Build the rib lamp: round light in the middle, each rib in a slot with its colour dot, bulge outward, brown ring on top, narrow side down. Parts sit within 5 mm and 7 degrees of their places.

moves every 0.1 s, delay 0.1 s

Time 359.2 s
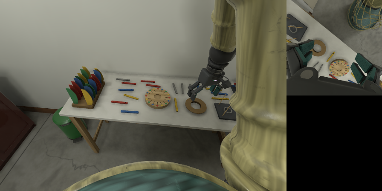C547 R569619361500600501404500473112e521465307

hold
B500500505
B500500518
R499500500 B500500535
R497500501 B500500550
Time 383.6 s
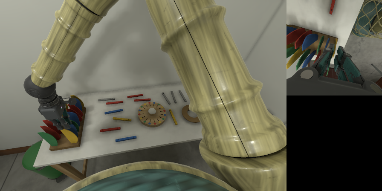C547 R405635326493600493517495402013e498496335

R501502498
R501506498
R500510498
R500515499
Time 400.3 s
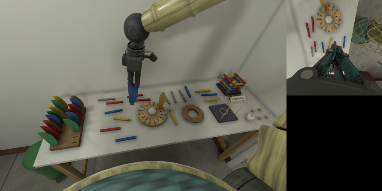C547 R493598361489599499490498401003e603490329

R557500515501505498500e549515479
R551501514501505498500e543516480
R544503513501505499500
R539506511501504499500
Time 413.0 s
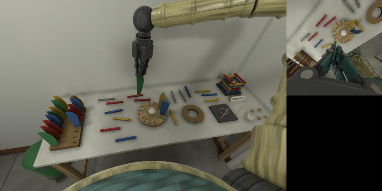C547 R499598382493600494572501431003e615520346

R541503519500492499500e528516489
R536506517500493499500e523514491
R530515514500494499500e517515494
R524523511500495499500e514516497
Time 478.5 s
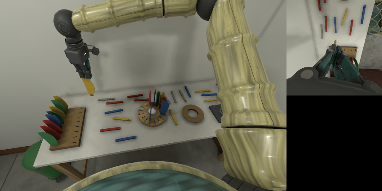C547 R433598373491600505482503402002e558521366

R567501488499518500500e563492488
R568500488499519500500e564494484
R569501488498519499500e564497481
R568501488498518499500e564500478
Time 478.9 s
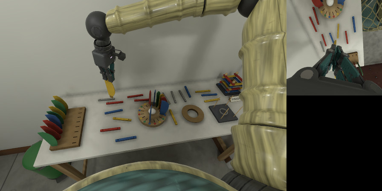C547 R459598369492599507459503409002e579519361

R568501488498518499500e564503475
R566500488499518500500e562506473
R562500489499517500500e559509472
R556501490499516499500e553511472
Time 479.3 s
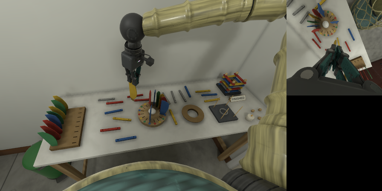C547 R491598363493599507434501425002e614522348

R551502491499514499500e547513472
R544504492499512499500e541514475
R539506493499511500500e535517478
R532514494499509500500
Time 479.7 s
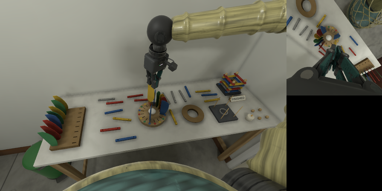C547 R509599360494600507422500437002e629526339

R526523495500507499500
R519533497500505499500
R513541498500504500500e510520499
R507545498e504521505
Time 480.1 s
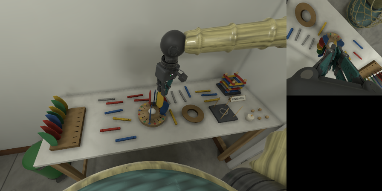C547 R520613359495600507416500446002e640536333

R503546498500501500500e499518509
R500539499e498514509
R499530500e497511508
R500519499
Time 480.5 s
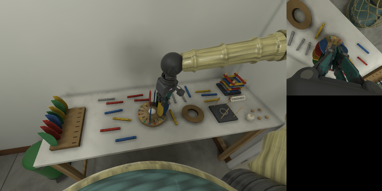C547 R521629359495600507416500446002e640542336

R500511499
R500505499
hold
R499500500
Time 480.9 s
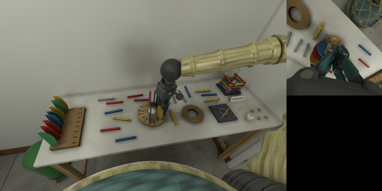C547 R521634358495600507416500446002e639544338

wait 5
R500501501
R500503501
R499504501
R499504500
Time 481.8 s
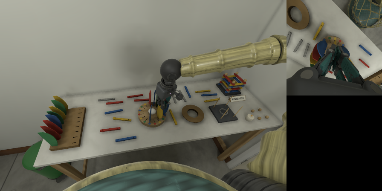C547 R521635359495600507416500446002e639544338

R499504500
R500504499
R500504499
R500504500
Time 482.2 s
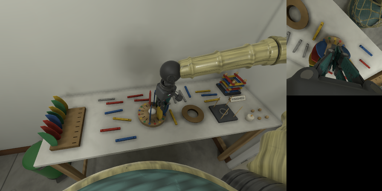C547 R521637359495600507416499446002e638545339

R500505500
R499506500
R499507500
R500507500
